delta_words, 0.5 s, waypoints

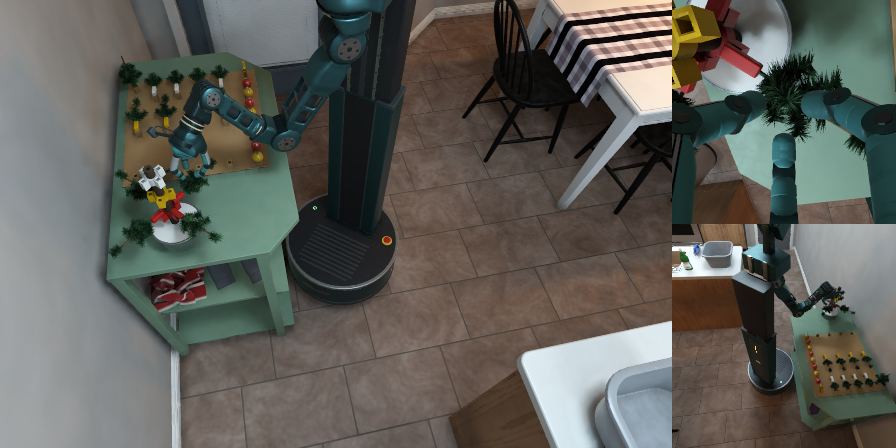R -399 1006 805, -22 97 -10, 53 21 82, 30, tips 0 -24 153, 20 12 153, -20 12 153. Base. Camera 2048, 2 85 53, 100 -2 0

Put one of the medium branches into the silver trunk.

R right 2 up 10 away 1 tipaway 0 open 1t500500500i499500500m500500500 B500500500
